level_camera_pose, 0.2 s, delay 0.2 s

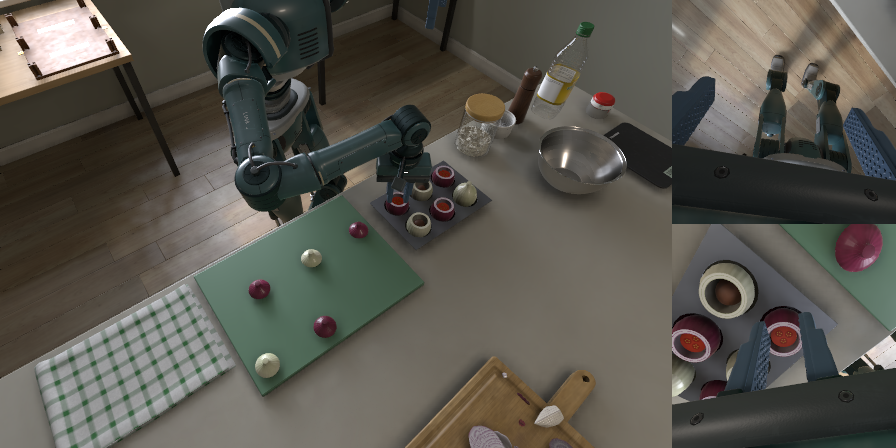R 140 729 615, 0 100 0, -100 0 2, 26. L 251 518 1042, 0 100 0, -39 0 -92, 110. Base. Camera 1748, 0 81 59, 100 0 0
R535682404500600500400500502026 L563629510500600500461500408110 B500500500

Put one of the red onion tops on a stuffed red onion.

R515688397500600500400500494026
